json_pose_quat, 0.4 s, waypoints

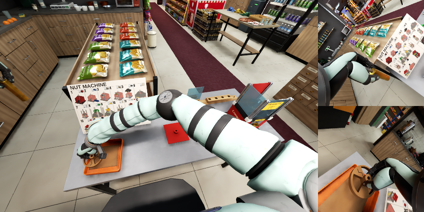R 348 245 102, 0 -1 -100, 0 100 -1, 13, tips 12 26 105, 18 53 105, 3 50 106. L 500 399 432, 0 0 -100, -97 26 0, 12, tips 13 -26 104, 18 -52 105, 3 -49 105. Base. Head -12 45. Camera 107 -13 669, 64 -15 -75, -21 -98 2
{"right": {"position": [0.348, 0.245, 0.102], "rotation": [0.002, 0.000, -1.000, 0.003], "gripper": 0.013, "thumb": [0.012, 0.026, 0.105], "index": [0.018, 0.053, 0.105], "middle": [0.003, 0.050, 0.106]}, "left": {"position": [0.500, 0.399, 0.432], "rotation": [0.000, -0.608, 0.794, 0.002], "gripper": 0.012, "thumb": [0.013, -0.026, 0.104], "index": [0.018, -0.052, 0.105], "middle": [0.003, -0.049, 0.105]}, "base": [0.000, 0.000, 0.000], "head": [-0.208, 0.787]}

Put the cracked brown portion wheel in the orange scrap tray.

{"right": {"position": [0.350, 0.243, 0.080], "rotation": [0.001, -0.005, -1.000, 0.003], "gripper": 0.000, "thumb": [0.014, 0.040, 0.100], "index": [0.017, 0.042, 0.102], "middle": [0.004, 0.046, 0.103]}, "left": {"position": [0.500, 0.399, 0.434], "rotation": [-0.001, -0.610, 0.792, 0.001], "gripper": 0.000, "thumb": [0.015, -0.041, 0.099], "index": [0.017, -0.039, 0.101], "middle": [0.004, -0.045, 0.103]}, "base": [0.000, 0.001, 0.000], "head": [-0.206, 0.787]}
